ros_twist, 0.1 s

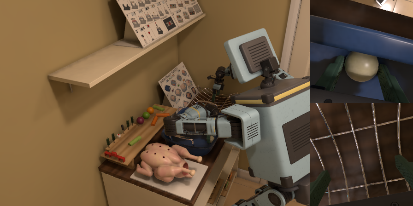R 657 -170 88, 12 7 -99, 50 -86 0, 110. L 354 144 16, -1 -1 -100, -51 86 0, 58. Base. Camera -703 1115 1097, 76 -42 -49, -52 -85 -7

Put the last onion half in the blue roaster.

right_twist: {linear: {x: 0.000, y: 0.000, z: 0.000}, angular: {x: 0.00, y: 0.00, z: 0.00}}
right_gripper: {position: 0.110}
left_twist: {linear: {x: 0.000, y: 0.000, z: 0.000}, angular: {x: 0.00, y: 0.00, z: 0.00}}
left_gripper: {position: 0.072}
cmd_vel: {linear: {x: 0.000, y: 0.000}, angular: {z: 0.00}}
